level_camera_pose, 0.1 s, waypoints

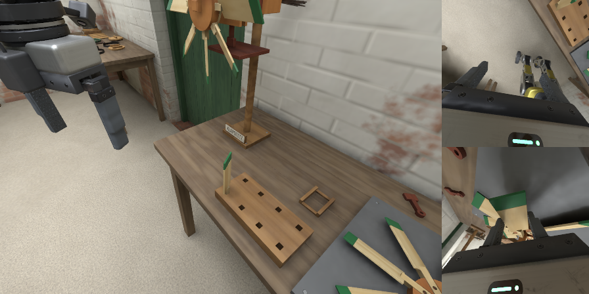R 591 467 74, -39 79 47, -9 48 -87, 50. L -196 163 237, 0 100 0, 94 0 -34, 110. Base. Camera 539, 0 63 77, 100 0 0
R648617269461579547491548413050 L451541309500600500594500466110 B500500500

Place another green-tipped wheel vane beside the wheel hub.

R647620269461579547491548413040
